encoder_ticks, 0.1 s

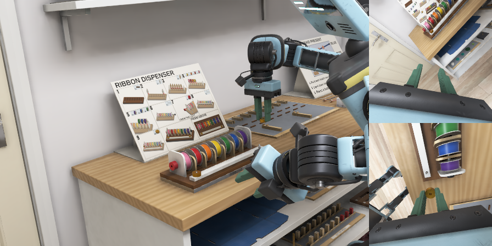R joints 133 32 -82 117 -77 98 25, 423 -104 132, 0 0 -100, 88 -48 0, 23. L joints 112 123 -82 125 145 -44 -117, 371 448 146, 66 -56 -50, -69 -18 -71, 40. Torso joints 306. Base. Camera 218 1256 523, 32 -91 -28, -95 -31 -8
3558,2415,1114,3378,1173,3163,2329,23,3319,3452,1116,3475,3696,1553,711,40,306,0,0,2048

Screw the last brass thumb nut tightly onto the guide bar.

3528,2389,1095,3380,1134,3137,2350,12,3319,3452,1116,3476,3697,1553,711,40,306,0,0,2048
